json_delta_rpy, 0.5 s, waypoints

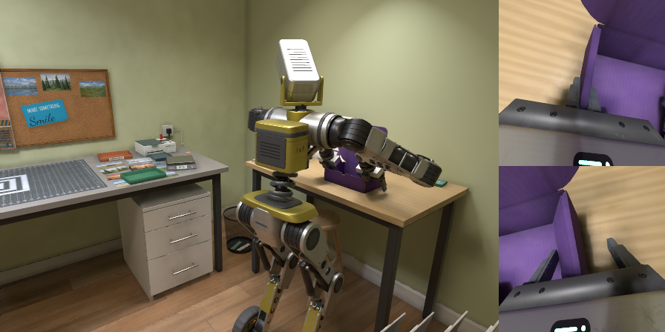R 464 -131 24, 56 -6 -83, -13 -99 -1, 91. L 495 94 24, 55 -8 -83, -14 -99 0, 9. Base. Camera -928 -712 531, 67 68 -29, 71 -70 1

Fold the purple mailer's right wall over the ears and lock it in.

{"right": {"position": {"x": 0.6, "y": 3.1, "z": -10.0}, "rotation": {"roll": -1.1, "pitch": -0.6, "yaw": -0.9}, "grip": 0.51}, "left": {"position": {"x": 0.4, "y": -0.8, "z": -1.5}, "rotation": {"roll": -0.3, "pitch": -1.1, "yaw": -0.2}, "grip": 0.04}, "base": {"forward": 0.0, "left": 0.2, "turn_left": 0.0}}
